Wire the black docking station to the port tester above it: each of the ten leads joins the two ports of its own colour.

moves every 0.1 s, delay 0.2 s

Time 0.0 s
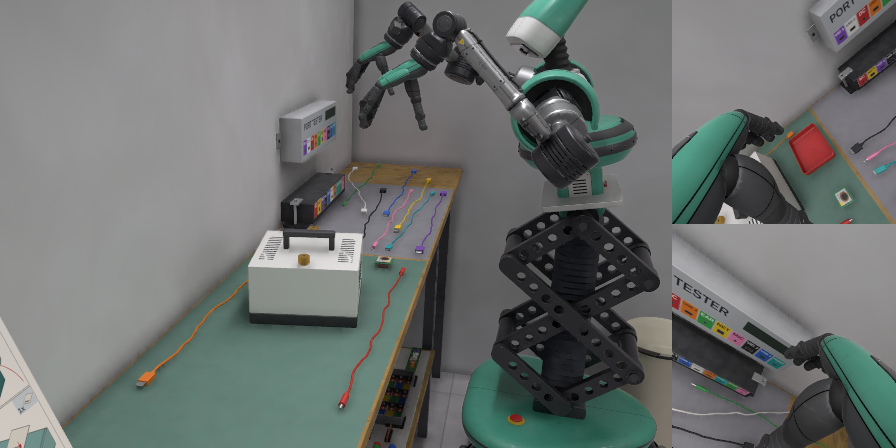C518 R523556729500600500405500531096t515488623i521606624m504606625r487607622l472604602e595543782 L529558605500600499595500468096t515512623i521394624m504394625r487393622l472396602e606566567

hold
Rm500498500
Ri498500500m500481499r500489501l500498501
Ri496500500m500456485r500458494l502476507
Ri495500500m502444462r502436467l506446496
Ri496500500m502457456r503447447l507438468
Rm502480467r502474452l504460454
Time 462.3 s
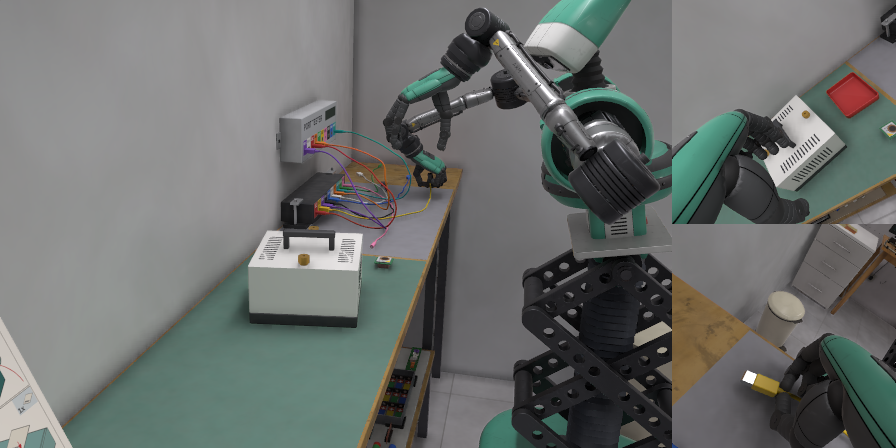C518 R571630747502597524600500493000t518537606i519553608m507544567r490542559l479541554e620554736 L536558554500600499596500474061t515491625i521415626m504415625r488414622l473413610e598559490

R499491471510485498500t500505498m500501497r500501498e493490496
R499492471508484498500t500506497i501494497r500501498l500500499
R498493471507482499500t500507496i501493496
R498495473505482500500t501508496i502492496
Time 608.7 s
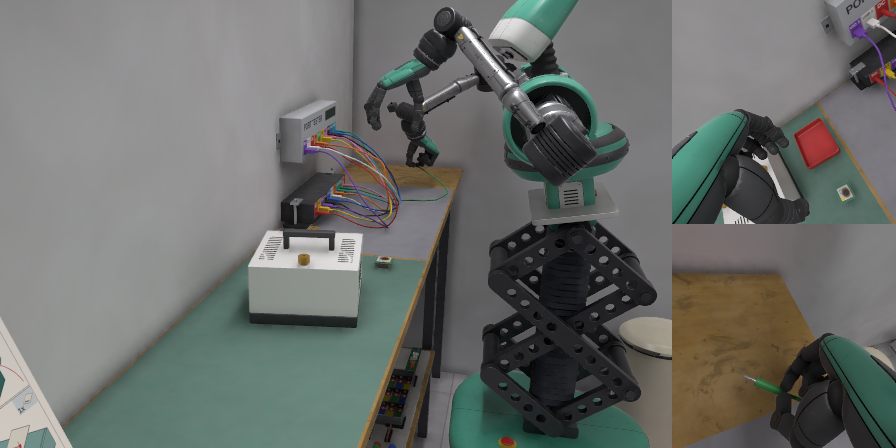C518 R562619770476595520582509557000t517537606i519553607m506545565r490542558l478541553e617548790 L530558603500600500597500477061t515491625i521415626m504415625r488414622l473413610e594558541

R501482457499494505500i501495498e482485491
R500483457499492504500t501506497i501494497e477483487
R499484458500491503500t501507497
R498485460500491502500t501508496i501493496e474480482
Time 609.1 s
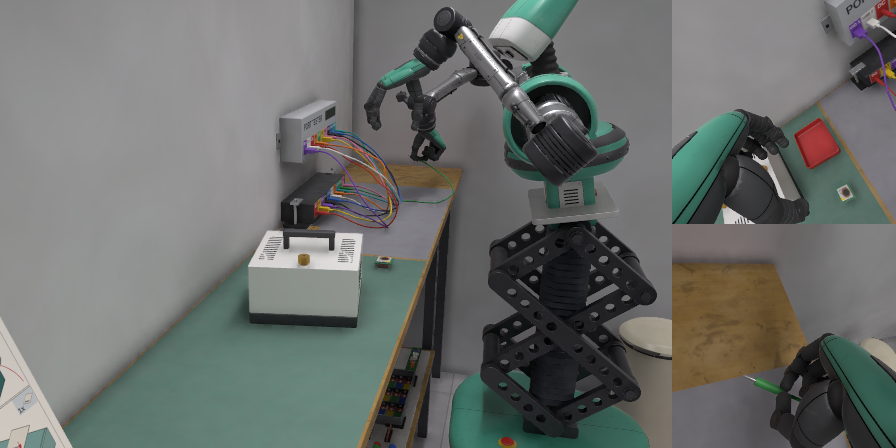C518 R562610752467593517576516563000t518538606i519553608m506545564r490542558l478542552e609542786 L530558603500600499597500477061t515491625i521415626m504415625r488414622l473413610e594559541

R499489464500491502500m500500499r499500499e476477479
R499491468501491502500t501509496i502492496l500500499e479478480
R498491465501490502500r500501499e477475473
R496490460501488502500t501507496i501493496r500501499e475475468
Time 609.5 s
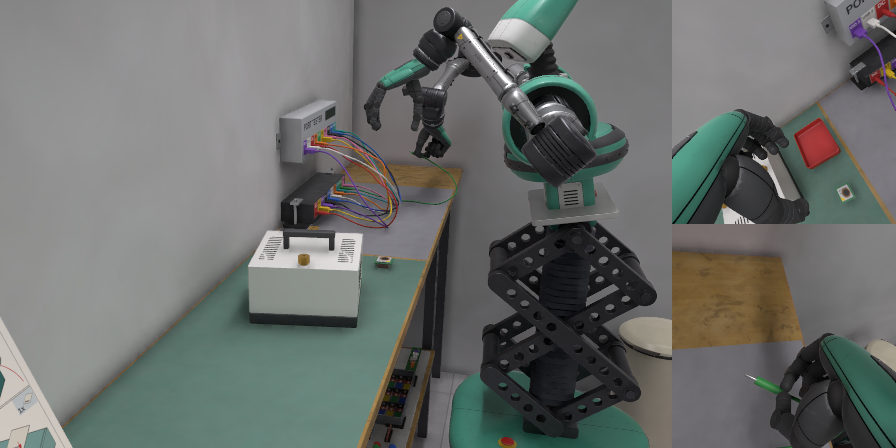C518 R561605736461591513566518573000t518538606i519553608m506545564r490542557l478542552e599534778 L530558603500600499597500477061t515491625i521415626m504415625r488414622l473413610e594559541

R494490457502485503500t501507496m500501499e474480466
R493491456502484504500t501504498i498496498m500501500e477480464
R493492459501484504500m500500501r500499501l501500501e483478463
R493493464501485504500t501505498e487483467
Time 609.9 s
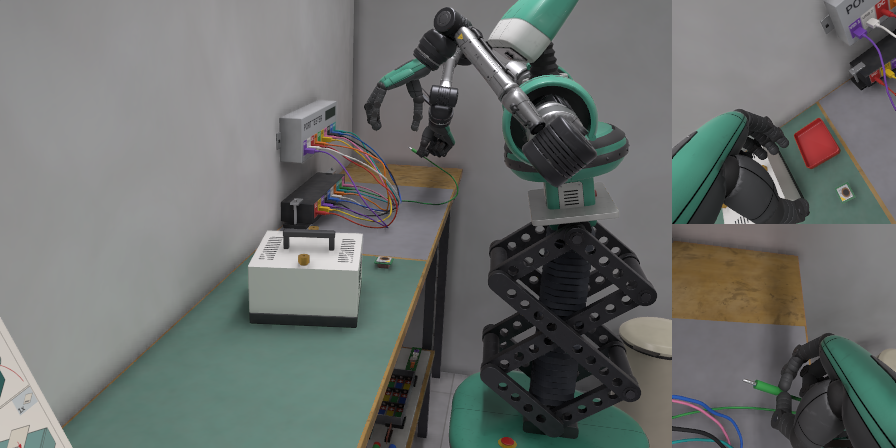C518 R559601719456589508551517584000t517538606i519553608m506545563r490543556l478542551e588524764 L530558603500600499597500477061t515491625i521415626m504415625r488414622l473413610e594559541

R493495469501486504500t501506497i500495497e489490474
R492496471501486504500t501505498i500496498e490494477
R490494468501485505500
R487491464501484506500
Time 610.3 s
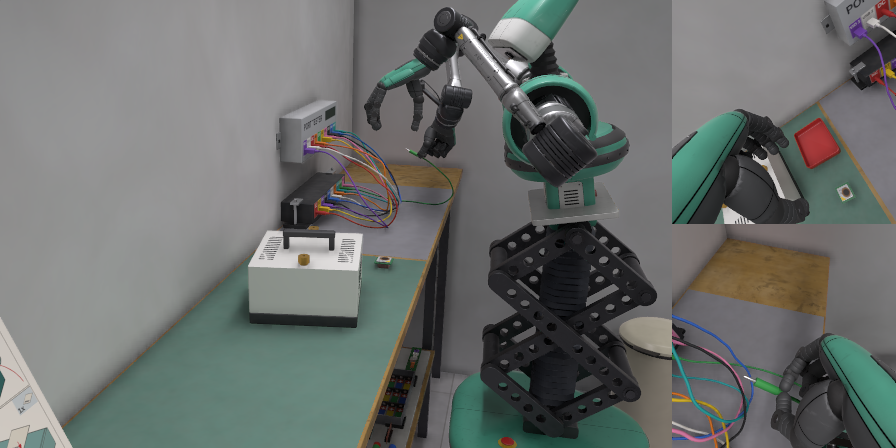C518 R556598704450587500531518593000t517538607i519553608m506545564r490542557l479542552e583519751 L530558603500600499597500477061t515491625i521415626m504415625r488414622l473413610e594559541

R484489466500485506500
R482488471500487506500
R478487479500490506500
R474485486500494504500m500500501
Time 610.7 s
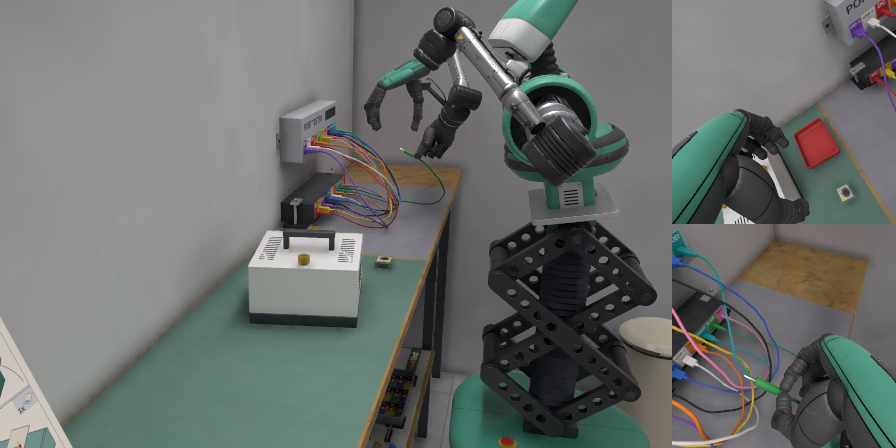C518 R549595689444583490509518598000t517538607i519553608m506545564r490542557l479542552e580517742 L530558603500600500597500477061t515491625i521415626m504415625r488414622l473413610e594559541

R469485497499500501500
R466486507499504498500
R468489514500506495500
R471491516500507494500e500502503
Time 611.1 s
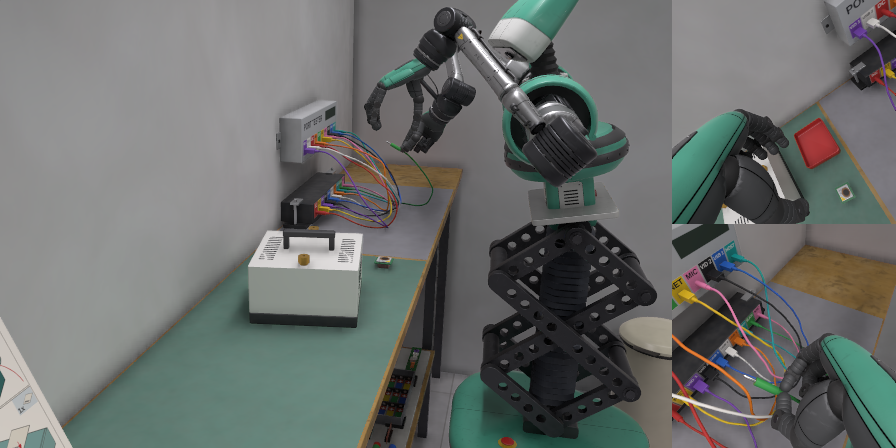C518 R538589685442581487503519598000t517538607i519553608m506545565r490542557l479542552e579517742 L530558603500600500597500477061t515491625i521415626m504415625r488414622l473413610e594559541

R468493517501508493500
R463494518503509491500
R460497517505508489500
R460500514505506489500
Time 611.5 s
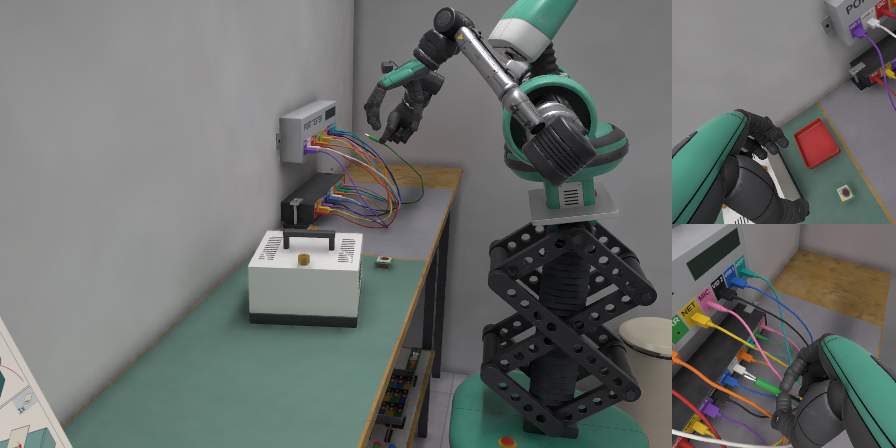C518 R524585692450586494516516597000t517538607i519553608m506545565r490542557l479542552e578519742 L530558603500600500597500477061t515491625i521415626m504415625r488414622l473413610e594559541

R463504512504504489500
R468505510502504489500
R477505507500503490500r500500501l500499501
R485505503499502493500m500499501
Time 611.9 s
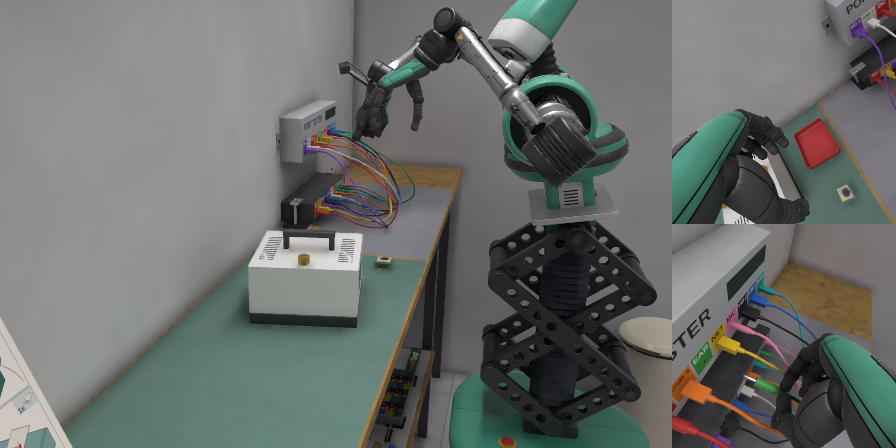C518 R509587699466594503526507596000t517538607i519553608m506545565r490542557l479542552e572525734 L530558603500600499597500477061t515491625i521415626m504415625r488414622l473413610e594559541

R493503501m500499502r500499502l500499502
hold
Rm500501500r499500500l501500500
Rm500501499r500501499
